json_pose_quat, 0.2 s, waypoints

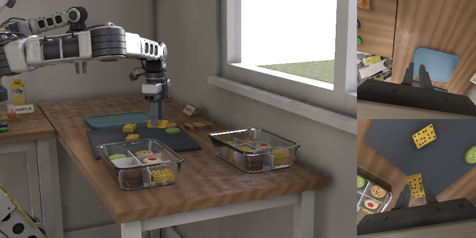R 466 -266 882, 0 0 -100, 77 64 0, 33. L 421 272 982, 0 0 -100, 99 -15 0, 15. Base. Camera -290 -1747 1268, 48 85 -22, 87 -49 -3
{"right": {"position": [0.466, -0.266, 0.882], "rotation": [0.001, 0.424, 0.905, 0.002], "gripper": 0.033}, "left": {"position": [0.421, 0.272, 0.982], "rotation": [0.000, 0.757, 0.654, 0.002], "gripper": 0.015}, "base": [0.000, 0.000, 0.000]}

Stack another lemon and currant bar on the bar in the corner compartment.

{"right": {"position": [0.427, -0.348, 0.892], "rotation": [0.001, 0.299, 0.954, 0.002], "gripper": 0.031}, "left": {"rotation": [0.002, 0.761, 0.649, 0.000]}}
